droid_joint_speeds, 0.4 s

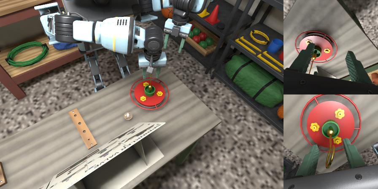R joints 152 -8 -109 65 -53 84 83, 512 94 169, -1 1 -100, -30 -96 -1, 48. L joints 149 63 -87 123 -69 91 -162, 426 246 210, 18 -18 -97, 71 70 0, 62. Torso joints 327. Base. Camera 1002 -168 833, -51 23 -83, 39 92 1

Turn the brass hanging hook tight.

[-0.15, 0.03, 0.24, -0.03, -0.25, 0.17, -1.99, 0.57, 0.00, 0.00, 0.00, 0.00, 0.00, 0.00, 0.00, 0.44, 0.001, 0.000, 0.000, 0.000]
